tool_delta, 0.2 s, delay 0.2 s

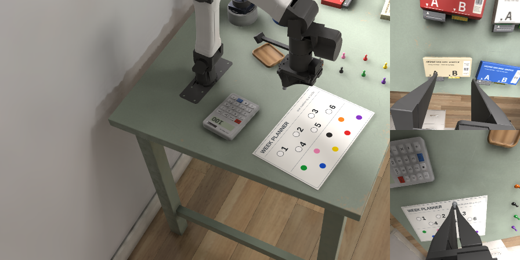R 118 996 930, 2 100 -1, 59 0 81, 6. L 518 972 1340, -3 100 3, 59 -1 81, 75. Camera 1087, -10 78 62, 99 13 0

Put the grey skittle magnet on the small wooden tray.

R567562496502500500496
